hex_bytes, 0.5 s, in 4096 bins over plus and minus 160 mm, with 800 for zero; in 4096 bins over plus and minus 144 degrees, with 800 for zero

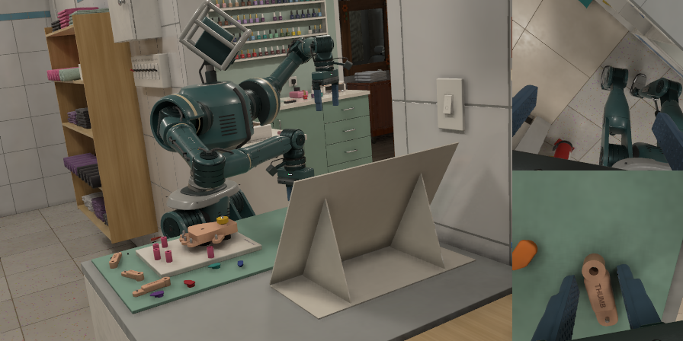R 76 505 1648, 0 100 -1, -72 1 70, 38. L 226 251 1996, 0 100 0, -58 0 -81, 110. Base. Camera 529, -2 22 97, 99 11 0

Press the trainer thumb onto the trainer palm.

800803808800800800FBB800800800800800800000800800800
